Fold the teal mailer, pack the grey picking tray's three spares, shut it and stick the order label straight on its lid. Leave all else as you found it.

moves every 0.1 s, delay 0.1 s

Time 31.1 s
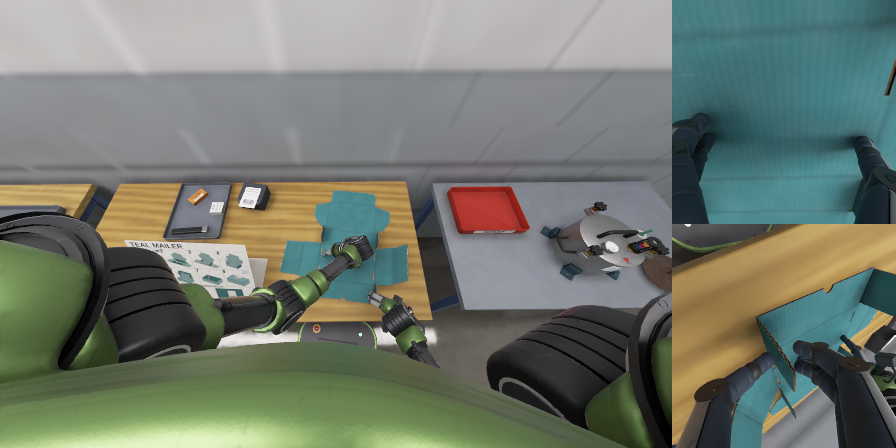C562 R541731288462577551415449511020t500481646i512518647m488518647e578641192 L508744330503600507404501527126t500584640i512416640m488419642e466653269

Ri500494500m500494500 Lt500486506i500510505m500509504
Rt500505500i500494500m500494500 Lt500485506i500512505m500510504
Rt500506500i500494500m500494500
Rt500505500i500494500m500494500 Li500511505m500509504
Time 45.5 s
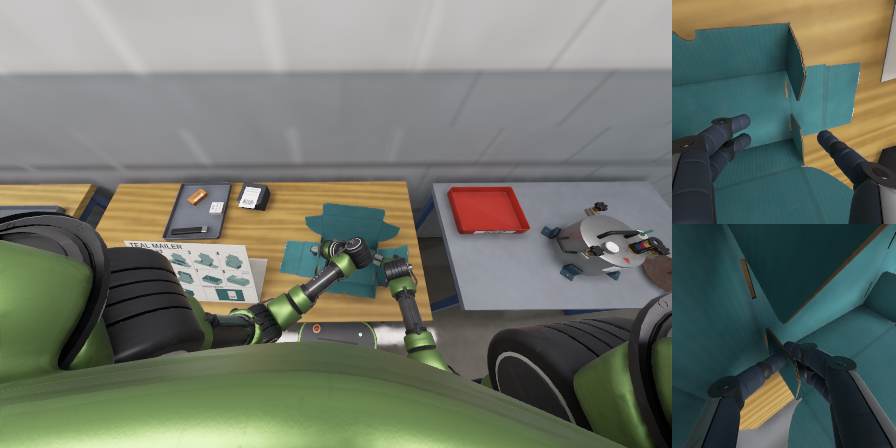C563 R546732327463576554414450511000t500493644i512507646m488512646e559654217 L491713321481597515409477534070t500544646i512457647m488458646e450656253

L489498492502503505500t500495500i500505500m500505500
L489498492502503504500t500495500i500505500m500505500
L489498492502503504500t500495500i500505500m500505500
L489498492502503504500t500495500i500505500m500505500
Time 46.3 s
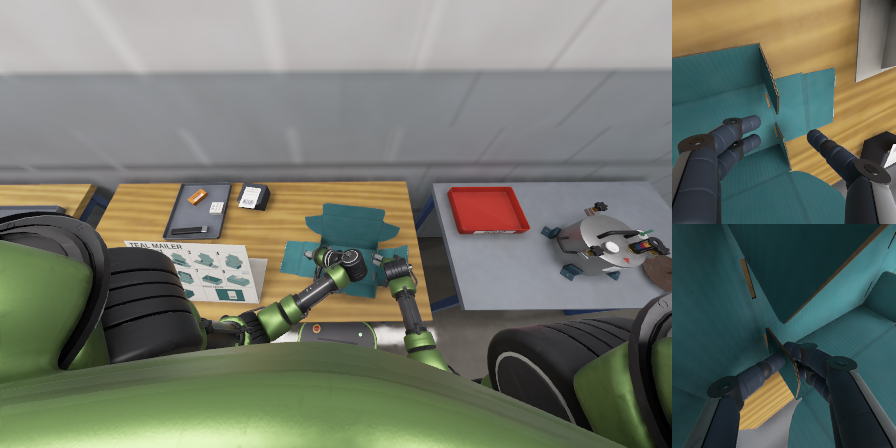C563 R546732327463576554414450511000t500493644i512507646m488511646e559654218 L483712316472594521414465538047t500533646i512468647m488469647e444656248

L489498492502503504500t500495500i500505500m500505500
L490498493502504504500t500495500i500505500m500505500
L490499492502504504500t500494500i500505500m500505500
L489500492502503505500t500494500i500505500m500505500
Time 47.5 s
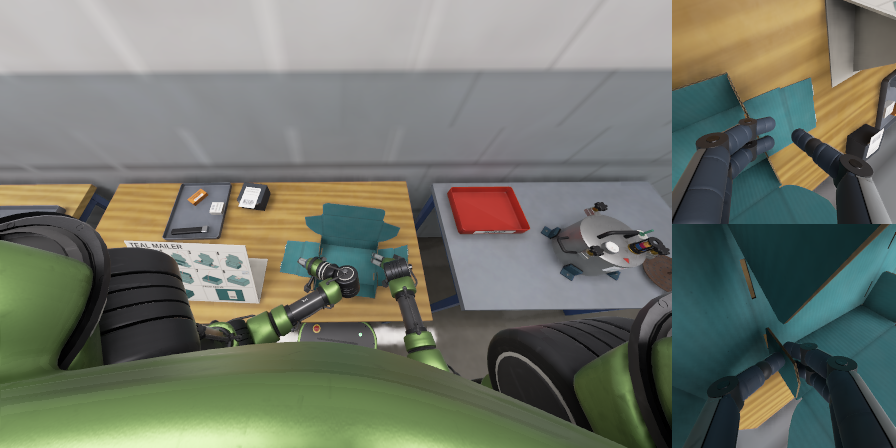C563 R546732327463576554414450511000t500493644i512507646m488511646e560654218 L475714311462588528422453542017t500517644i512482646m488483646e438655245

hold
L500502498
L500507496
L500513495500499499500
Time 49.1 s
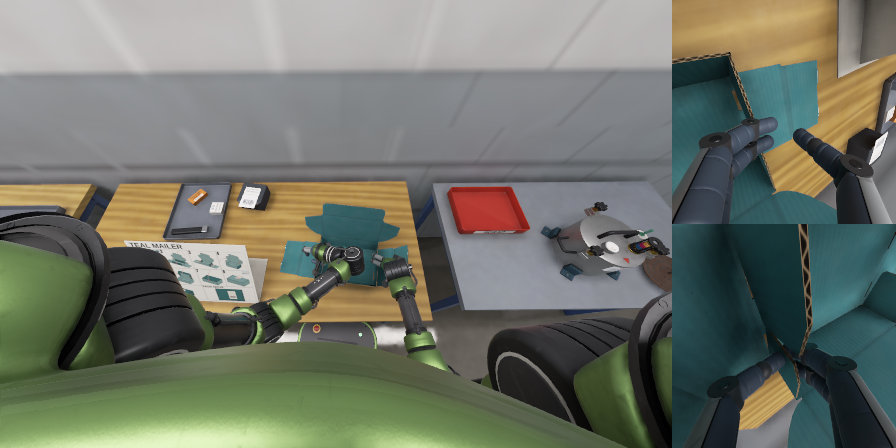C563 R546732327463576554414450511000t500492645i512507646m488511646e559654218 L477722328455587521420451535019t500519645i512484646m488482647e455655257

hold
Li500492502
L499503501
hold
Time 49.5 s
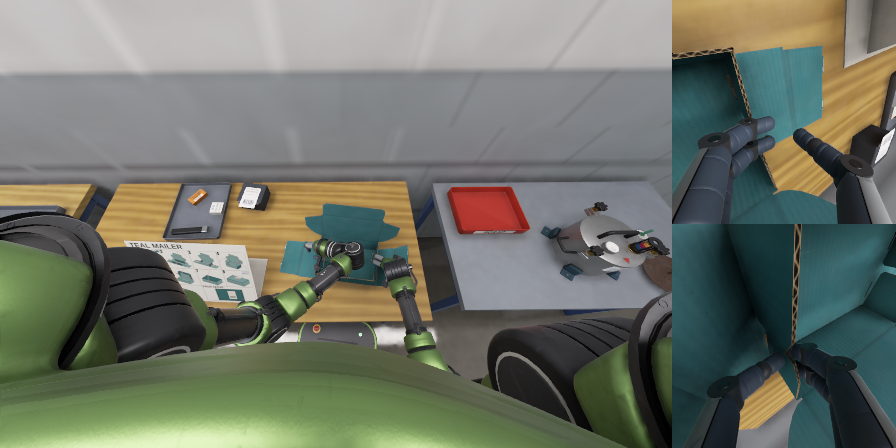C563 R545733327463576554414450511000t500492645i512507646m488511646e559654218 L478725331455587521420451535019t500519645i512481647m488484646e456655259

hold
Rt500505499i500495498m500490496 Lm500497501
Rt500502500i500498500m500496499 Li500495501
Rt500499500i500501500m500501500 Lm500496501
Rt500497500i500502500m500502500
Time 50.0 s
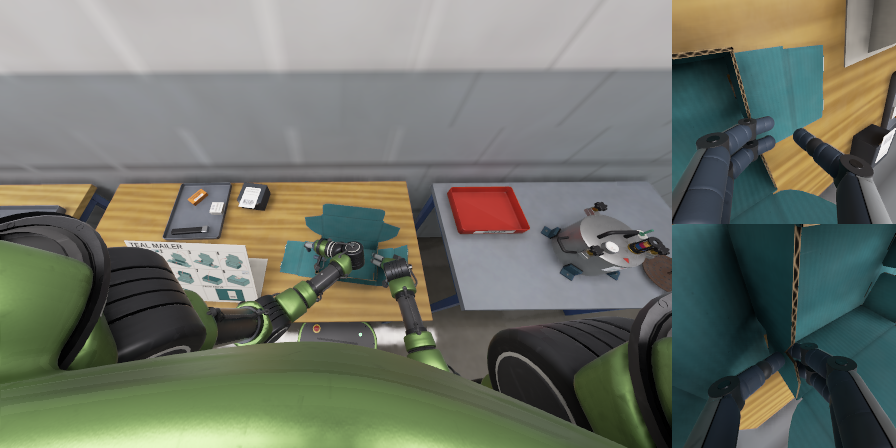C563 R546733327463576554414450511001t500492645i512508647m488513647e559654218 L478725332456587521420451535019t500519645i512481647m488484646e456655259

Rt500496499i500503499m500503499 Li500496501
Rt500495500i500504499m500503499 Lm500496501
Rt500489500i500510500m500509500 Lm500495501
Rt500490501m500506501
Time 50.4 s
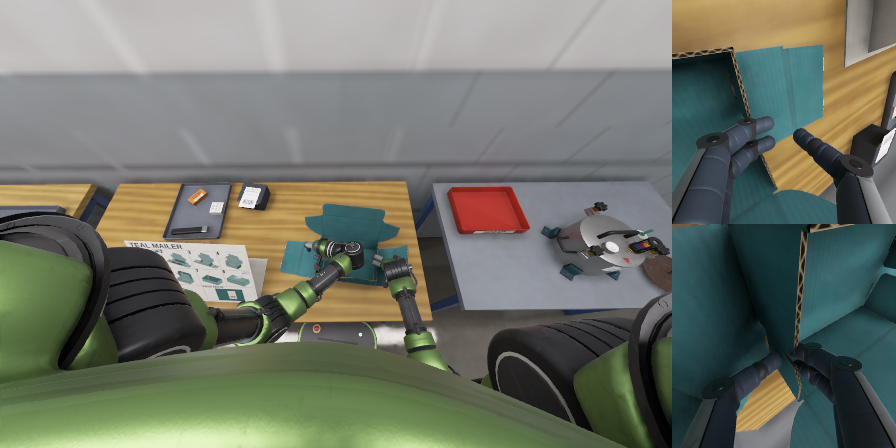C563 R546733326463576553414450512012t500486645i512513646m488517646e559654218 L478725332456587521420451535019t500519645i512481647m488484646e456655259

Ri500507501m500503501
L499502499500499501500i500497501m500494502
Ri500502500
hold
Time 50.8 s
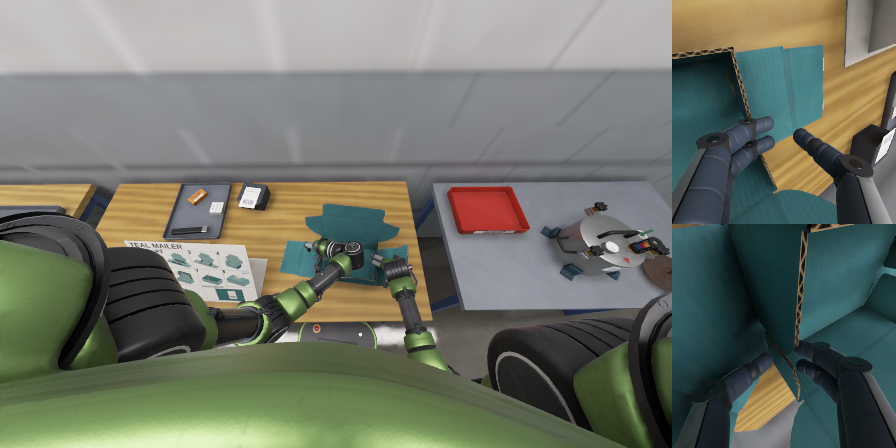C563 R546733326463576553414450512024t500479645i512520647m488520647e559654218 L478725331455587521420451535020t500519645i512481647m488483646e457655259

hold
Li500498501m500494502
hold
hold
R500496499
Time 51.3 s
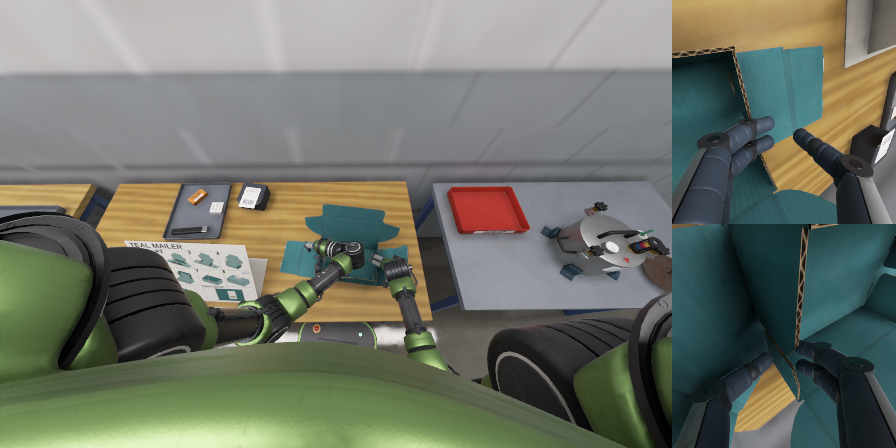C563 R546733326463576553414450512024t500479645i512520646m488520647e559654218 L478724331455587521420451535020t500519645i512482647m488482647e457655260

R500479499
R501460499
R500450498
R503451497500499501500t500495500i500504500m500504500
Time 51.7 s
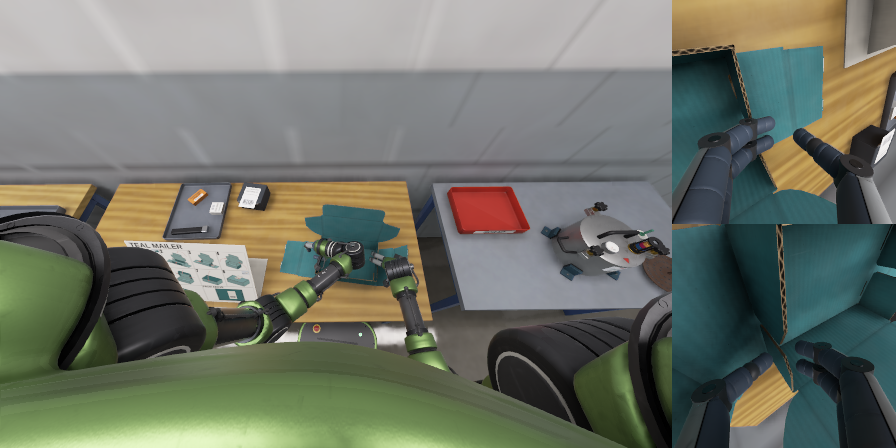C563 R546725326463576553414450512024t500479645i512520646m488520647e559653215 L478724331455587521420451535020t500519645i512482647m488482647e457655259

R516459489497493503500 Li500497500
R532466481494487505500m500504500
R546473475492482507500t500494500i500506500m500506500
R554478473491480508500t500496500i500504500m500504500
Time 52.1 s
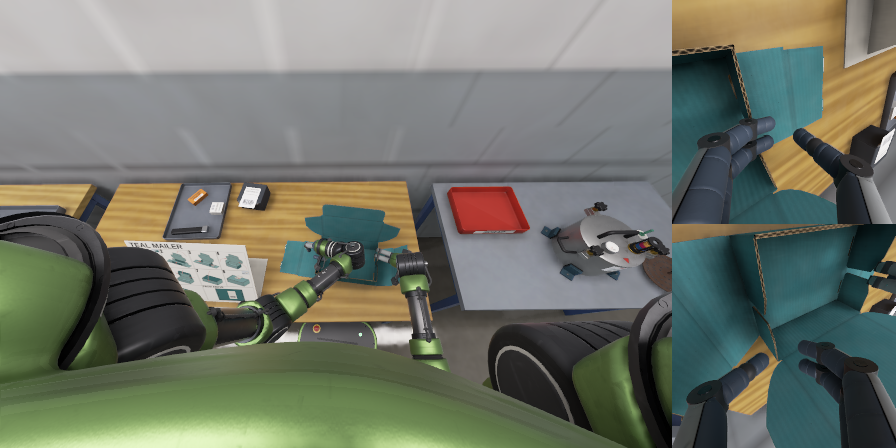C563 R552712322456577546415447507033t500474645i512524646m488524647e554652212 L478724331455587521420451535020t500519645i512482646m488482647e457655260

R560488475493482508500t500493500i500508500m500508500 Li500497501
R564499479495486507500t500497500i500504500m500504500
R565512483497491506500t500494500i500507500m500507499
R563523488498494506500t500497500i500504500m500504499
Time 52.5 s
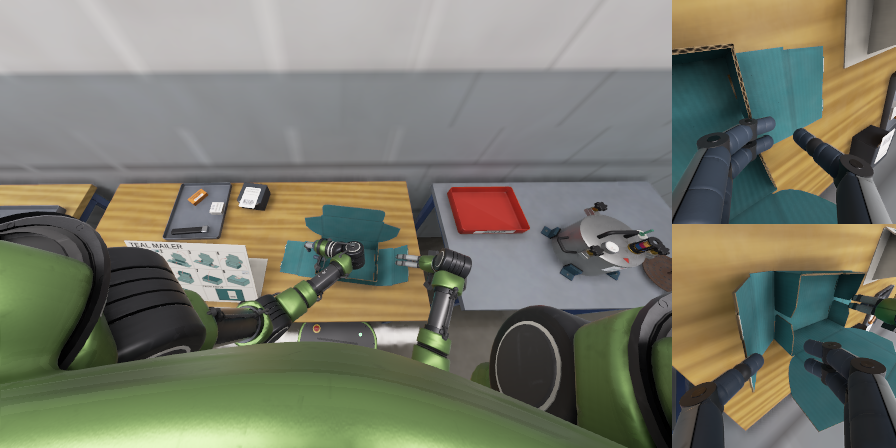C563 R572708314441575531421439495045t500468645i512531647m488531647e548654223 L478724331455587521420451535020t500519645i512482646m488481647e457655260

R552538492497497506500t500494500i500506500m500506500
R538549494496498506500t500496500i500504500 Lm500496501
R518555497494498505500t500495500i500505500m500505500
R503552499493499505500i500503500m500503500
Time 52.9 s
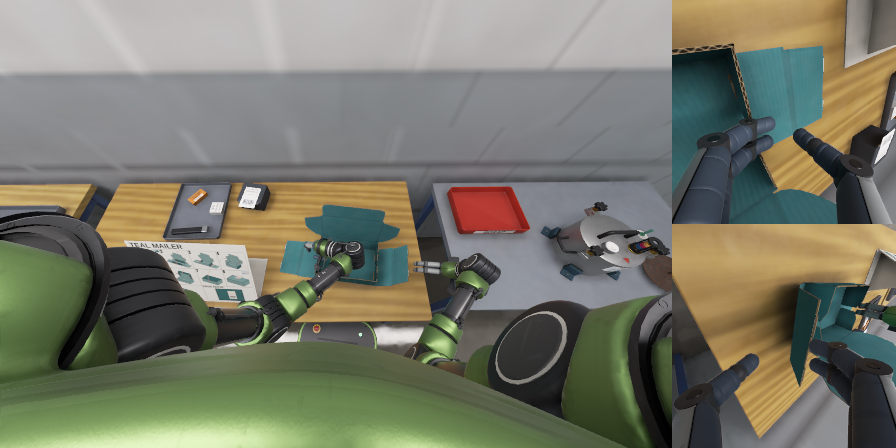C563 R588721311434571526426433494057t500463645i512536646m488536647e554656234 L478724331455587521420451535020t500519645i512482646m488482647e456655259

R495536500
R495519499497500501500
R497506499 Li500497502
hold
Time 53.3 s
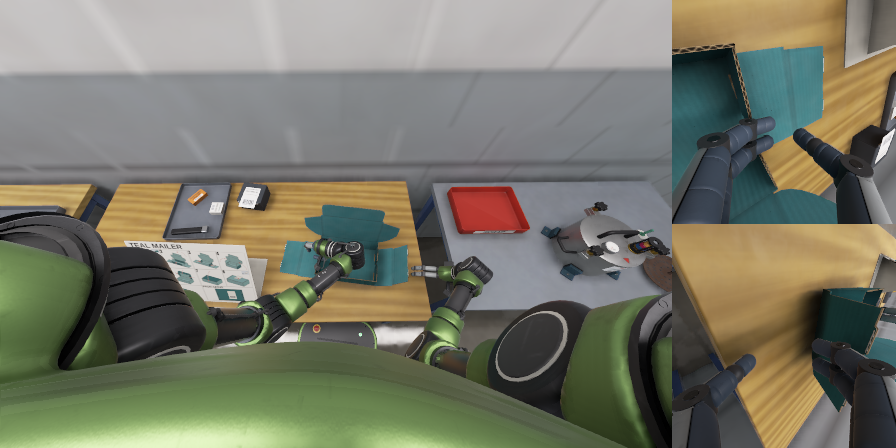C563 R588733311431569521429430497061t500460645i512538646m488539647e557656238 L478724331455587521420451535020t500519645i512482646m488482647e456655259

hold
Li500496501m500496502
R492495501
R479487502
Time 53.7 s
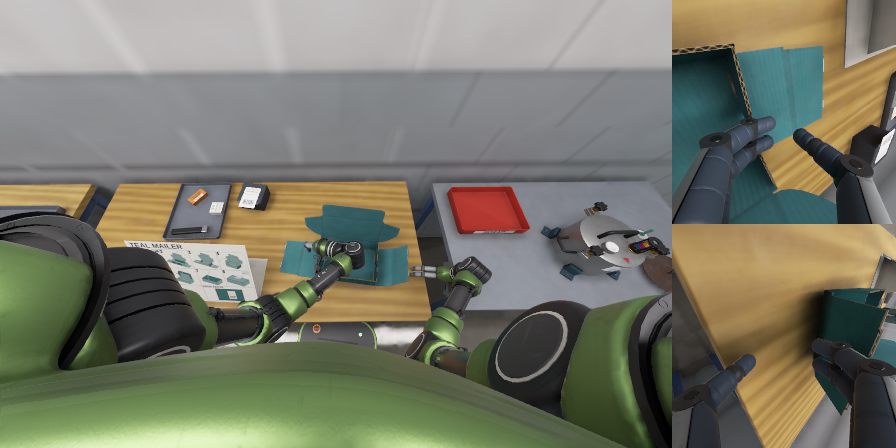C563 R587733311431570521428430497061t500460645i512539646m488539647e557656237 L478724331455587521420451535020t500519645i512482647m488482647e457655259

R466480504i500501500m500501500 Li500496500m500496501
R459476505 Lm500496501
R456476505500500501500t500498500i500502500m500502500
R455478505501500502500
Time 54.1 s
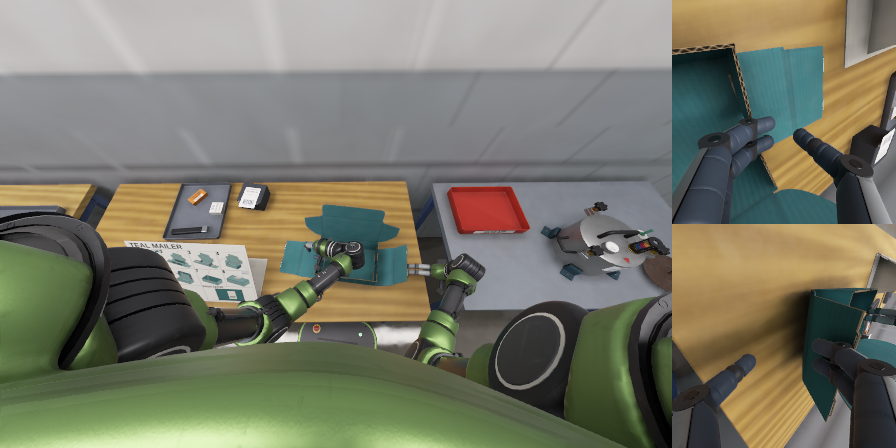C563 R577727312432570521428431498062t500460645i512539646m488539647e553656231 L478724331455587521420451535020t500519645i512482646m488482647e457655259

R455482505501499503500t500496500i500503500m500504500 L498503500
R454486506501499504500m500504500
R453491506501499505500t500497500i500504500m500506500 Lm500496501
R451497506501499505500t500498500
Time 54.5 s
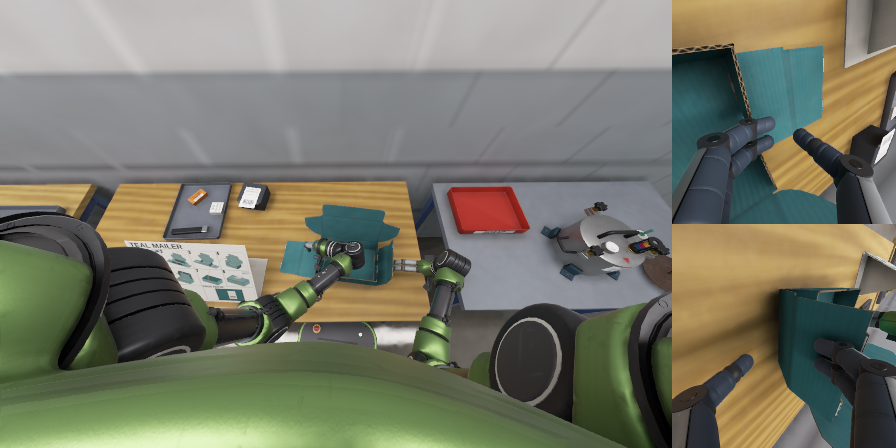C563 R562721314430568521430429497068t500457645i512541646m488542647e552655225 L478724331455587521420451535020t500519645i512482646m488482647e457655260

R451503506501499505500t500497500i500505500m500506500
R451510506i500505500m500503500
R458513505500501499500t500499500i500504500m500499500
R470515503499502490500
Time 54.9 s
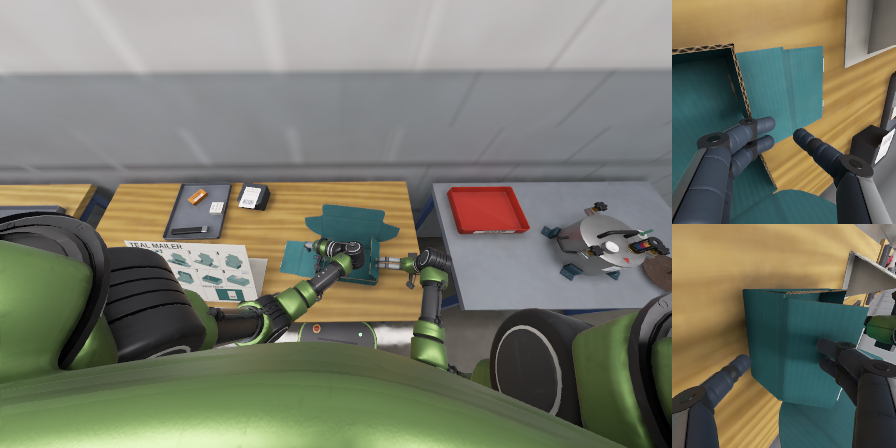C563 R546722317426564521433425495075t500454645i512545646m488547647e554655223 L478725331455587521420451535019t500519645i512482646m488482647e457655260

R482516501498503484500t500501500i500499500m500499500
R489516500498503482500t500507500i500493500m500496500 Li500496502m500495501
R493515499498503483500t500513499i500488500m500492500
R496513499498503486500t500508499i500492500m500495500
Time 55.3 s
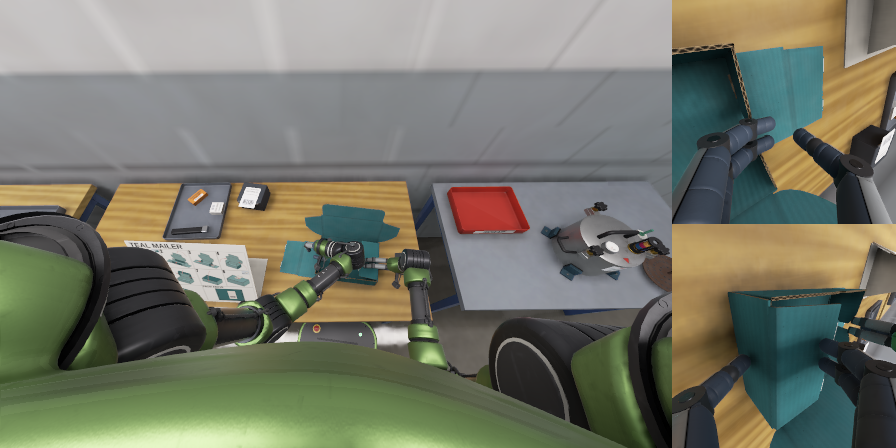C563 R540728317438576521422437499069t500457645i512544646m488544647e557654221 L478725332455587521420451535019t500519645i512482647m488482647e457655260

R498511499499502489500t500505500i500492500m500495500
R498509498499502490500 Li500495501
R499508499499502491500t500504500i500492500m500496500
R499507499499502491500t500505500m500496500
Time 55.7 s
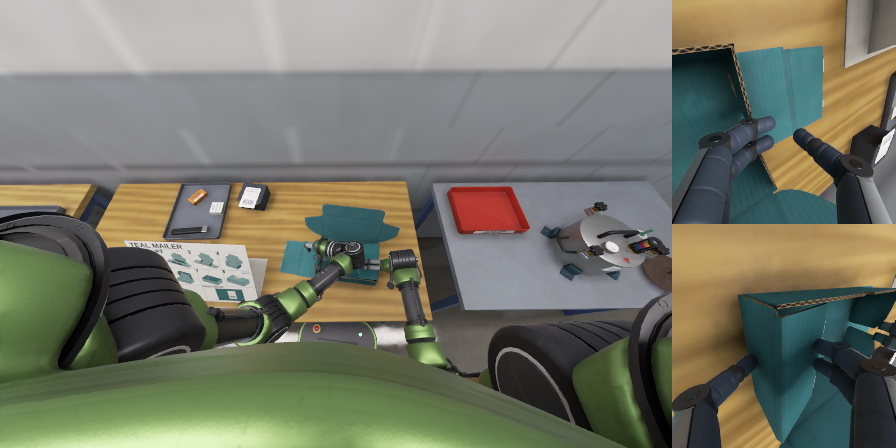C563 R540731317450584522414448502058t500463645i512538646m488538647e558655222 L478725332455587521420451535020t500519645i512482647m488482646e457655260

R500506499498501491500t500506499m500496499
R500506499498501490500t500505500i500495500m500496500
R500505499499501490500t500505500i500495500m500496500
R501505498499502491500t500504500i500494500m500496500
